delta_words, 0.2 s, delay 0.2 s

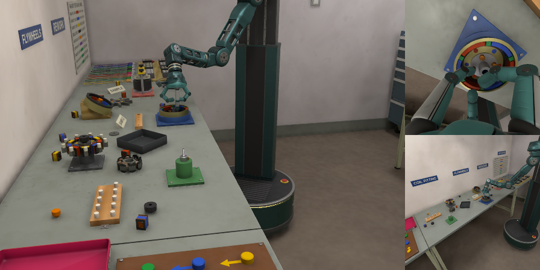R -124 473 1669, -1 100 0, -19 0 98, 11, tips 0 -3 153, 17 10 113, -17 10 112. Base. Camera 1321, -1 34 94, 100 2 0

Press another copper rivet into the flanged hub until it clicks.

R right 5 down 16 away 5 ccw 1 close 2t500503499i500500500m500500500 B500500500
